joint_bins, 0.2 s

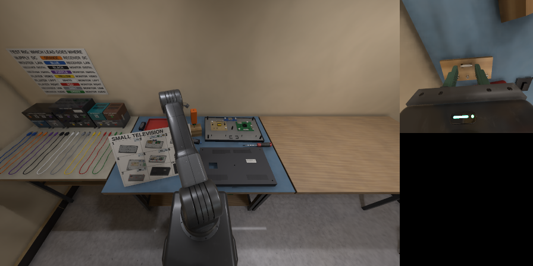R joints -19 79 28 0 73 116, 786 180 46, 0 0 -100, -99 13 0, 40. Torso joints 513. Base. Head 0 45. Camera -85 1 757, 71 0 -71, 0 -100 0

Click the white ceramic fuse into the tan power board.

128 132 127 128 125 128 93 128 128 128 128 128 128
